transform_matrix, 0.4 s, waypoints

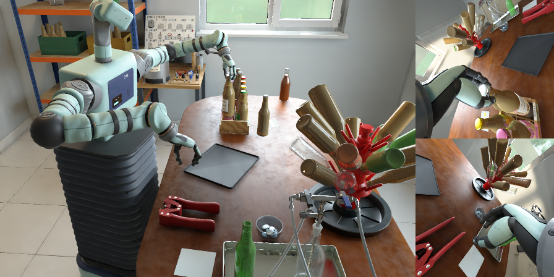R 471 -239 277, 0 -1 -100, 94 34 0, 30, tips 12 18 104, 20 61 105, 5 61 106. L 398 511 308, 0 -1 -100, -84 55 0, 20, tips 12 -22 104, 20 -55 106, 4 -56 105. Base. Camera 845 -1116 899, -28 82 -49, 95 32 0
right matrix: -0.342 0.940 0.002 0.471 0.940 0.342 -0.006 -0.239 -0.006 0.000 -1.000 0.277; gripper: 0.030; thumb: 0.012 0.018 0.104; index: 0.020 0.061 0.105; middle: 0.005 0.061 0.106
left matrix: -0.547 -0.837 0.001 0.398 -0.837 0.547 -0.006 0.511 0.005 -0.004 -1.000 0.308; gripper: 0.020; thumb: 0.012 -0.022 0.104; index: 0.020 -0.055 0.106; middle: 0.004 -0.056 0.105
base: 0.000 0.000 0.000

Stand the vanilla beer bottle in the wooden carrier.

right matrix: -0.342 0.940 0.003 0.470 0.940 0.342 -0.005 -0.239 -0.006 0.001 -1.000 0.278; index: 0.020 0.060 0.105; middle: 0.005 0.060 0.105
left matrix: -0.535 -0.845 -0.001 0.400 -0.845 0.535 -0.006 0.520 0.005 -0.002 -1.000 0.310; gripper: 0.006; thumb: 0.015 -0.043 0.098; index: 0.018 -0.042 0.102; middle: 0.004 -0.046 0.101
